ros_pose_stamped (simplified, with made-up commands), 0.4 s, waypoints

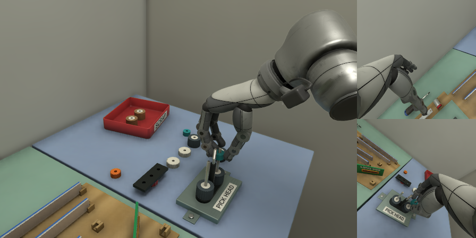R 512 -287 937, 1 0 -100, 98 19 2, 14, tips 16 35 134, 25 65 135, 7 65 135, -11 59 131. L 649 183 1101, 0 0 -100, -100 0 0, 104, tips 9 10 133, 25 -112 135, 6 -113 135, -11 -113 131. Base. Camera 302 77 1220, 58 -67 -48, -74 -67 5
right_pose: {position: {x: 0.5120, y: -0.2869, z: 0.9374}, orientation: {x: 0.638, y: 0.770, z: 0.006, w: 0.004}}
right_gripper: {position: 0.0140}
right_thumb: {thumb_x: 0.0160, thumb_y: 0.0349, thumb_z: 0.1341}
right_index: {index_x: 0.0250, index_y: 0.0650, index_z: 0.1351}
right_middle: {middle_x: 0.0066, middle_y: 0.0653, middle_z: 0.1347}
right_ring: {ring_x: -0.0111, ring_y: 0.0594, ring_z: 0.1315}
left_pose: {position: {x: 0.6487, y: 0.1833, z: 1.1007}, orientation: {x: 0.707, y: -0.707, z: -0.001, w: 0.001}}
left_gripper: {position: 0.1037}
left_thumb: {thumb_x: 0.0088, thumb_y: 0.0099, thumb_z: 0.1331}
left_index: {index_x: 0.0249, index_y: -0.1125, index_z: 0.1348}
left_middle: {middle_x: 0.0065, middle_y: -0.1126, middle_z: 0.1353}
left_ring: {ring_x: -0.0114, ring_y: -0.1133, ring_z: 0.1313}
base: {forward: 0.0000, left: 0.0000, turn_left: 0.000}

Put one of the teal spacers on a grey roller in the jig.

right_pose: {position: {x: 0.5120, y: -0.2864, z: 0.9083}, orientation: {x: 0.638, y: 0.770, z: 0.006, w: 0.004}}
right_gripper: {position: 0.0107}
right_thumb: {thumb_x: 0.0160, thumb_y: 0.0372, thumb_z: 0.1338}
right_index: {index_x: 0.0247, index_y: 0.0635, index_z: 0.1346}
right_middle: {middle_x: 0.0066, middle_y: 0.0647, middle_z: 0.1345}
left_pose: {position: {x: 0.6486, y: 0.1831, z: 1.1007}, orientation: {x: 0.707, y: -0.707, z: -0.001, w: 0.001}}
base: {forward: 0.0001, left: 0.0000, turn_left: 0.000}
